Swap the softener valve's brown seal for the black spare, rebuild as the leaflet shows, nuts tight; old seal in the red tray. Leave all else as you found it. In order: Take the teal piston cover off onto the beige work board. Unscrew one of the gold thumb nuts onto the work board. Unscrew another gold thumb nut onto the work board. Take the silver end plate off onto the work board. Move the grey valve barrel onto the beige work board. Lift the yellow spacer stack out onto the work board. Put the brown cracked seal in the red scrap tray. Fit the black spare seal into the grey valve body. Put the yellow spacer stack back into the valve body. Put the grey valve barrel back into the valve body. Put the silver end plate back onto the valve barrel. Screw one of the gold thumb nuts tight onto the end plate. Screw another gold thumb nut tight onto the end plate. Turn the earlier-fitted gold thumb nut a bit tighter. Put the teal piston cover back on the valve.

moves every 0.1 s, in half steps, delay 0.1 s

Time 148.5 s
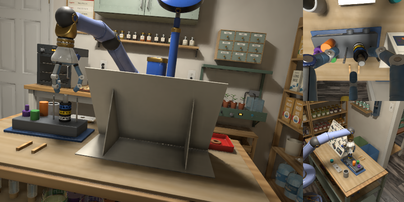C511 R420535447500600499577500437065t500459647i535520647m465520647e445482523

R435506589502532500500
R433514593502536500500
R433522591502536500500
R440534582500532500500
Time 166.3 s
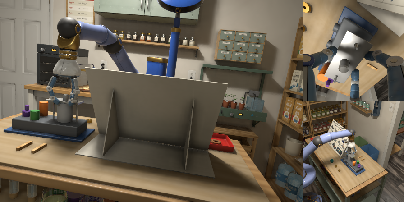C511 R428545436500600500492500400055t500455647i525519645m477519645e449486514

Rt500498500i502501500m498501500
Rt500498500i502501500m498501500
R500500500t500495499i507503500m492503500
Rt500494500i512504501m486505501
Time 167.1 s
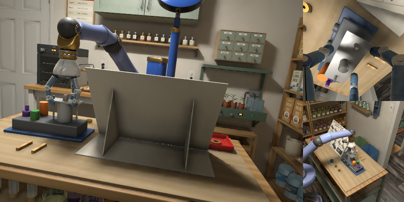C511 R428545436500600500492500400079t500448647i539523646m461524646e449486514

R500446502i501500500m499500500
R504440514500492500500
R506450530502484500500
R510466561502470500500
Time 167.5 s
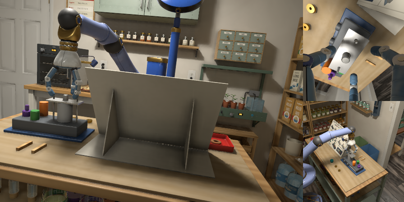C511 R428536436500600499494499400078t500452647i540523646m459524647e450485514

R517486589500458500500
R524504612500444500500
R527522620502436500500
R524546614502430500500
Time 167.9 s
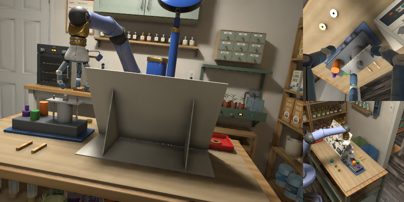C511 R431533453499600499523499403078t500452647i540523646m459524647e454472532

R521566602502428498500
R516588577502434498500
R511602555502438500500
R506600533502450500500e484502504
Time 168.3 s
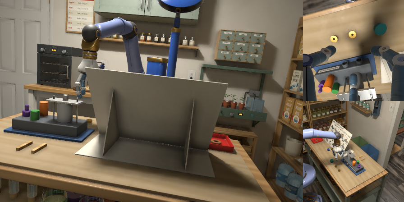C511 R435547474500600499567499426078t500452647i540523646m459524647e464464549

R504586518502462500500
R501566508502474500500
R501548504500484500500
R500524502
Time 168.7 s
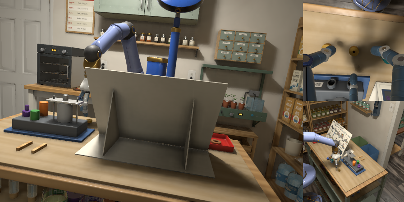C511 R436565479500600500586500449079t500452647i540523646m459524647e460465548

R500508500500498500500
hold
hold
R500508500t500503500i498499501m502498500
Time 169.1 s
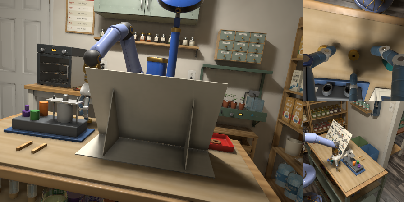C511 R436568479500600500588500452079t500452647i540523646m459524647e458466547

R502516502t500509500i493496501m507496500
R502520502t500512500i490494500m510494500
R500518500t500512500i490494500m510494500
R500516500t500513500i489494500m511494500
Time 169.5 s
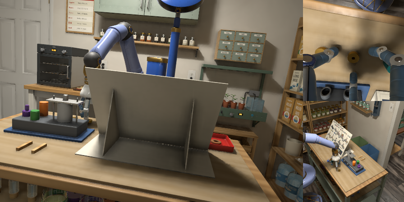C511 R437571480500600500588500452065t500460647i535520647m465520647e457466546

R500512500t500502499i498499499m502499499
Rt500506498i493496498m507496498
R500502500t500504500i496498500m504498500
Rt500504501i497498501m503498501
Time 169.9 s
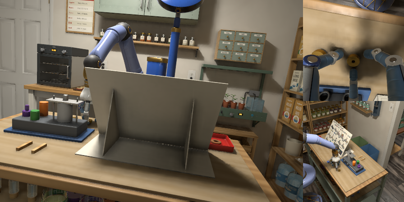C511 R437574480500600500588500452046t500469646i527516646m473516646e456467545

Rt500499501i501500501m499500501
Rt500504498i494496498m506497498
Rt500505500i496497500m504498500
Ri496498500
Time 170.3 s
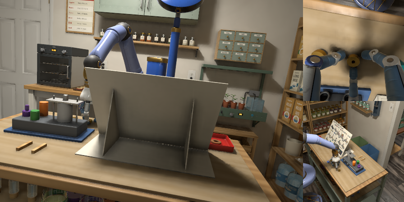C511 R437574480500600500588500452035t500475646i522512646m478513646e456467545

Rt500503501i497499501m502498501
Rt500505500i496498500m504498500
Rt500505500i496498500m504498500
Rt500505500i496497500m504498500
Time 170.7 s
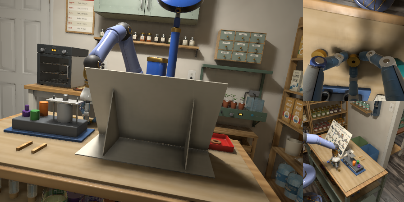C511 R437574480500600500588500452025t500480647i518510647m481511646e456467545

Rt500500499i500499500m504497500
Rt500504498i496497498m504497498
Rt500508496i491495495m508495495
R500498500t500510496i489494494m510495494
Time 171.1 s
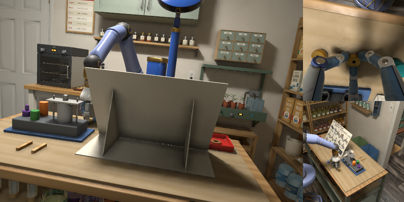C511 R437574480500600500588500452022t500481646i517509647m483510647e456467545

R500492500t500507497i491496496m508496496
R500482500
R500474500500492500500
R499464496500482500500i491495496
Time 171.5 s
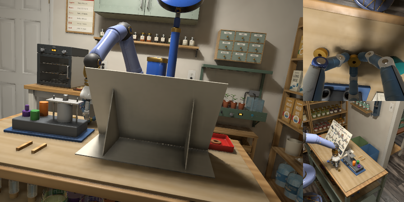C511 R437571480500600500588500452021t500482646i516509646m483510646e457466546

R500448484500464500500
R500432472500448500500
R498424456500428500500t500507497i490494495m509494496
R499422442500412500500t500508497i489494495m510494495
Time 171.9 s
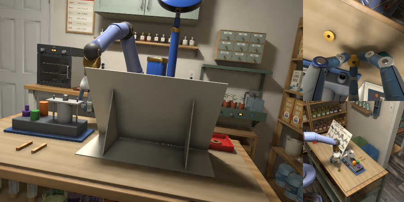C511 R437560475500600500598500481021t500482646i516509646m483510646e459465547

R499424432502404500500t500509496i488493494m511493494
R499430430502404500500
R499436428500404500500
R498438424500404500500m511494495e450544442
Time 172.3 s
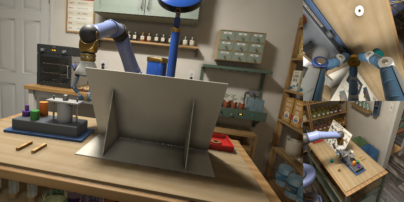C511 R437544461500600500588500547021t500482646i516509646m483509646e452469542

R498444424500412500500
R499450426500422500500
R500462434500438500500
R501476443500454500500
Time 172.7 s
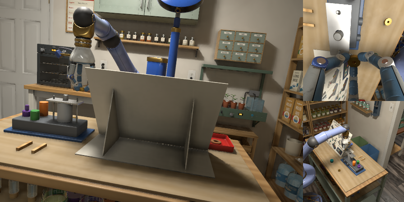C511 R437532446500600500545500590021t500483646i516509646m483509646e444479528

R499498460500470500500
R501512476498480500500
R501512490
hold
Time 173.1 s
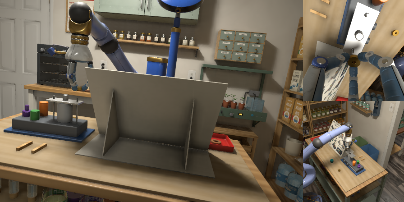C511 R437532439501600500525500597021t500483646i516509646m483509646e444486518

hold
hold
R498520500
R498540498
R498536498
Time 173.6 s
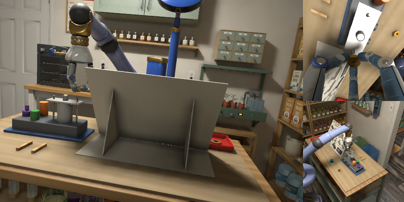C511 R437533438500600500525500597021t500483646i516509646m483509646e443486518

R500520498500500500500
R500510500
hold
hold
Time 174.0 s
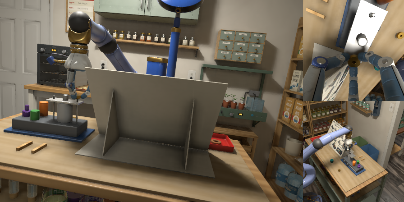C511 R436539438500600500525500597021t500483646i516509646m483509646e442487519

hold
R500500500
hold
R500504500
R500508500
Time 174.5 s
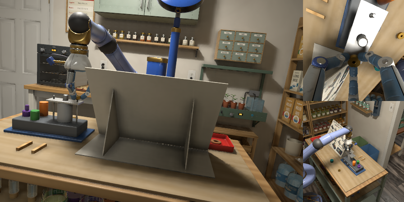C511 R436539438500600500525500597021t500483646i516509646m483509646e442486519

R500508502t500508497i489494495m511495495
R500506502500506500500
R500502500500536500500
R500502500500570500500
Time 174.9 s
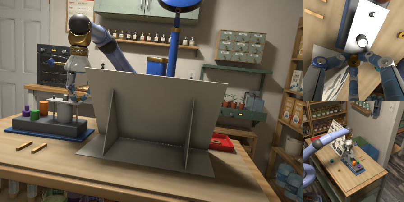C511 R436541438500600500530500595021t500482646i516509646m484510646e442486519

R498502502500596500500
R500502502500612500500i489496495m509493495
R500502502500620500500
R500500502500620500500
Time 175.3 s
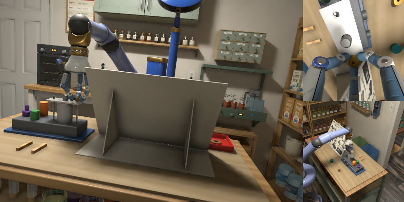C511 R436541438500600500585500552020t500483646i516508646m484511646e445484519

R500500500500620500500
R502502500500620500500i488498495m509492495
R502500500500618502500e514494498
R502500500500620502500
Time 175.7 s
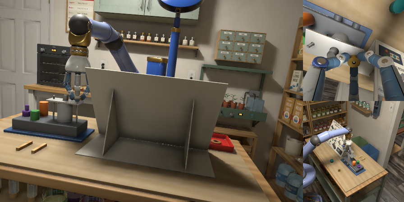C511 R436541439500600500595500468020t500483646i516508646m484510646e449482519

R502502500500620500500
R502500498498618500500
R500500498500620500500
R500500498500620500500
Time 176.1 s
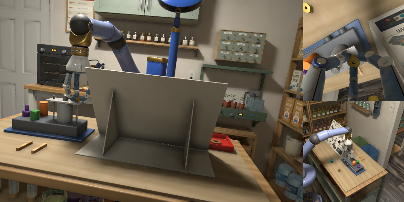C511 R437541439500600500537500407020t500482646i516508646m483510646e453480519

R500502498498620500500
R499500496498620500500
R499500496500618500500
R499502496500620500500
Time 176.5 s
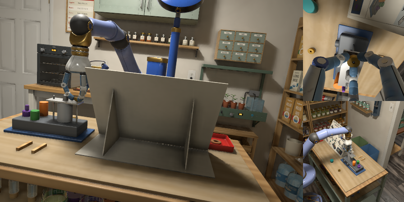C511 R437541438500600500443500418020t500482647i516507646m484511646e458480517

R498502498498620500500i489500496m508490495
R498502498498620500500
R498500498500620500500
R498500498500620500500
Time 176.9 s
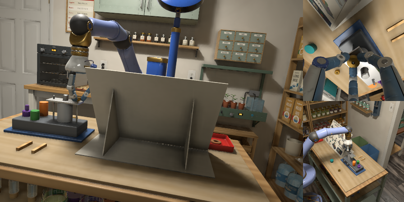C511 R437541438500600500400500491020t500482647i515509646m482509646e461480515

R498502498500618500500
R498500498498618500500
R498500500498620502500
R498500500500618502500t500508496i492498496m511493494e510502497
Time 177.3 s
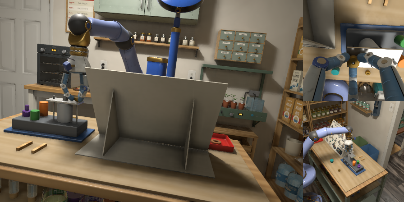C511 R436541438500600500429500570020t500483646i514509646m481509646e464480514

R498502500500618500500
R498502500500616500500
R498504500500590500500t500506497i490502496m510490494
R498502500500562498500
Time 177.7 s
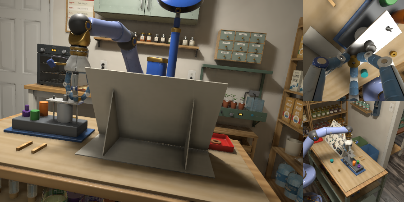C511 R436541438500600500499500600020t500484645i514509645m482512646e466480513

R500500500500546500500
R500502500500542500500t500504498i493499497m509491495
R500502500500542500500t500503499i494500498m509492496e530504486
R502500500500534500500t500505498i492499497m510491495e548508478
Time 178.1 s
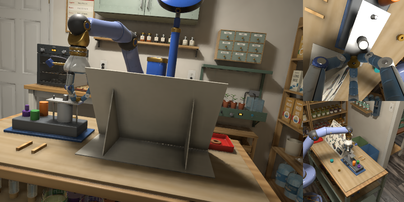C511 R435541438501600500527500596020t500484645i514509645m481511646e467480513

Ri491499497m512491495
R502500498500504500500m513490494
Rm512491494
hold
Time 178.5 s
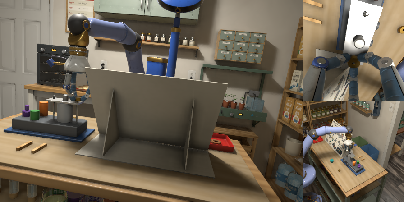C511 R435541438501600500539500592020t500484645i514510646m482511646e473481510

Rt500503499i495499498m506495497
Rt500501500i499500500m501499500
R504494499500490500500t500499500i501500500m499500500
R508484501500472500500t500498500i501501500m499500500
R508482501500444500500t500498500i501501500m498500500
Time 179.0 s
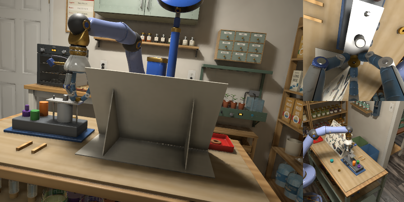C511 R436541438501600500534499594024t500482646i517510646m481512647e473481510

R506488501500412500500t500499499i500501499
R500498500500390500500m501500500
R498500500500382500500t500498500i501500500m501500500
R498498500500380500500t500497501i502500501
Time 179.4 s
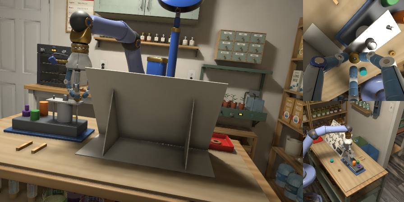C511 R437539438500600500460500591026t500481645i517511646m480512647e471480512

R500498500500380500500
R500500500500380500500
R500500502500382500500i501500500
R500500500502382498500
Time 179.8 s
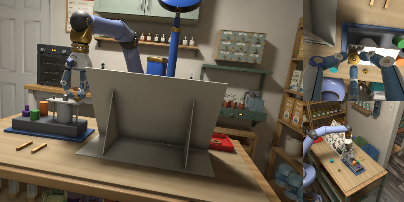C511 R437539438500600500408500538028t500478646i518511647m481512647e468480513

R500500500502380498500
R498500500500380500500
R500500502500382500500
R500500502502382500500
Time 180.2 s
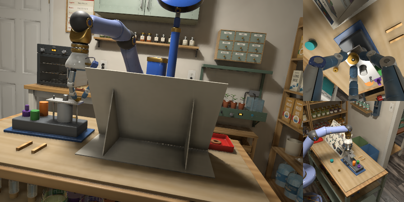C511 R437539438500600500411499454028t500478646i519511647m481512647e465479514

R498500500502382500500
R498500500500384500500
R500500500500382498500
R500500500502382500500
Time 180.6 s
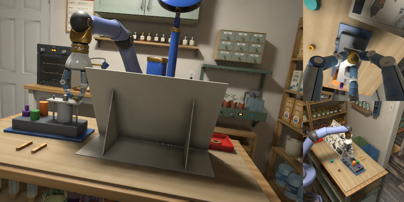C511 R436539438499600500477499403028t500478646i519511647m481512647e462479516

R500500500502380500500
R500500500500382500500
R500500500500380500500
R500500500502380500500
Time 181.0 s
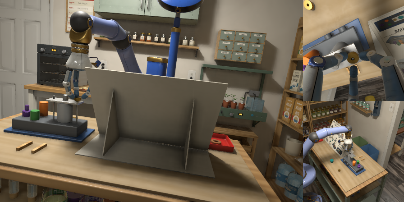C511 R436539438500600499560500420028t500478646i519511647m481512647e459479517

R500500500502382500500
R500500500500382498500
R500498500500382498500
R500498500500382500500
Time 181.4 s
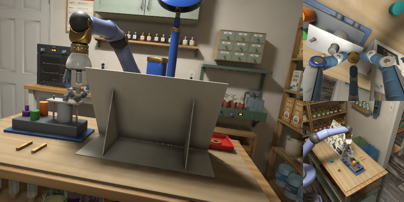C511 R437539438501600500600499494028t500478646i519511647m481512647e456480517

R500500500500380500500
R500502502500382500500
R498504500500380500500
R500506500500396500500
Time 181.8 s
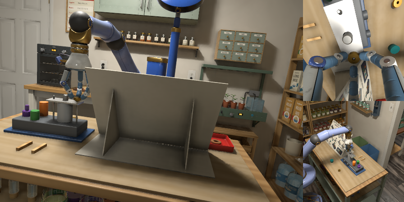C511 R437539438500600500569500572028t500478646i519511647m481512647e452481518

R500512500500422500500
R500512500500452500500
R500506500500478500500
hold
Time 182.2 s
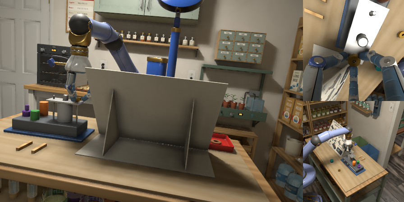C511 R437541438500600500525500597028t500478646i519511647m481512647e449482518

hold
Rt500501500i498499500m502498500
Rt500504500i496498500m505497500
hold
Rt500504501i500500499m505497500
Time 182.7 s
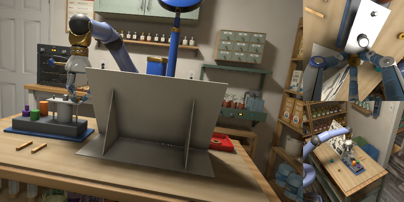C511 R437541438500600500525500597025t500480646i518510647m482510647e449482518

Rt500501500i497499499m503498499
Rt500504498i493496497m507496496
Rt500505497i490494496m509495495
hold
R500500500500504500500i491495496m508496496
R498500500500534500500
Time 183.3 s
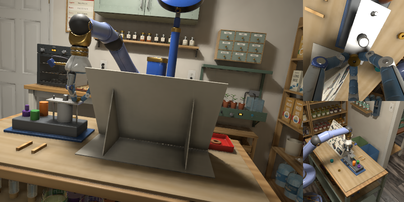C511 R437541438500600500525500597021t500482646i517510647m485509647e449482518

R498500500500568500500
R498498500500594500500t500506497m508495496
R498498502500610500500i490495495m509495495
R498500502500620500500t500507497i489495495m511494495
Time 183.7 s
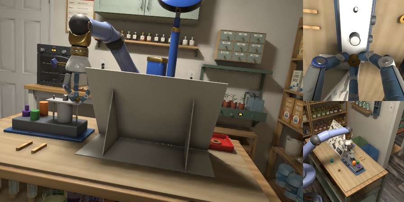C511 R436541438500600500562500578021t500482646i517509646m484509647e451482518

R498498502498620500500t500508497i488494495
R500498502500620502500
R500498502500620502500
R500500502500618500500m512494494
